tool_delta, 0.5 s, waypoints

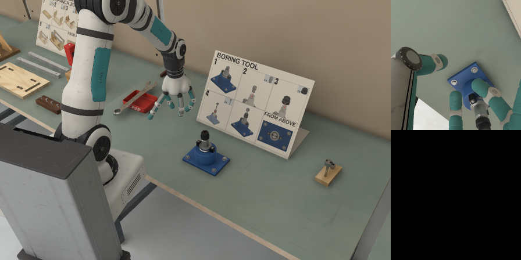R -106 886 1179, 0 100 0, 78 0 -62, 44, tips 0 -30 147, 112 -37 129, 17 24 147, -18 24 147, -113 -36 129. Base. Camera 1864, -3 64 76, 100 5 0

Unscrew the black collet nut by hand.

R476583480500500596500t500500500i499501501m500499500r500500500l499500500 B500500500
